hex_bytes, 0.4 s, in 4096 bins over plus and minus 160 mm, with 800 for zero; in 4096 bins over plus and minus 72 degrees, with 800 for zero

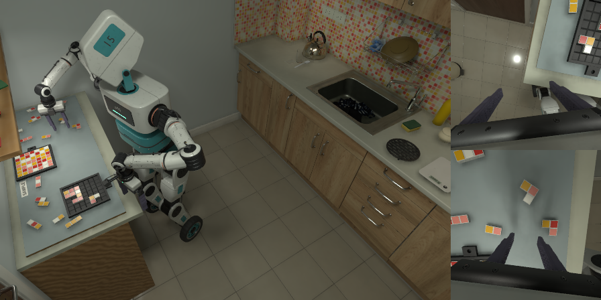R -968 1188 1343, 0 100 0, 94 0 35, 63. L -409 1150 800, 0 100 0, -78 0 63, 128. Base. Camera 1256, 1 72 70, 100 -1 0

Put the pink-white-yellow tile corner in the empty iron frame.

D0E77681F7FF7FFA14825800800800800800800000800800800
